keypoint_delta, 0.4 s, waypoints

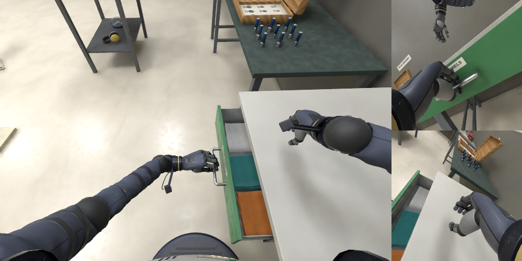R 300 476 327, 1 99 11, 20 -11 97, 34, tips 15 23 124, 21 71 125, 4 72 126, -12 72 121, -28 73 109. L 77 714 320, 77 64 5, -64 77 -4, 5, tips 15 -36 124, 20 -56 124, 4 -56 125, -12 -58 122, -28 -55 109. Base. Head 0 54. Camera 1408, 0 81 59, 100 0 0

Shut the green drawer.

R500500499500500496501499505t500500500i500501500m500500500r500500500l500499500 L553497501504496501497504501t503476490i500510496m500507497r500502499l500500500 B500500500 E500499
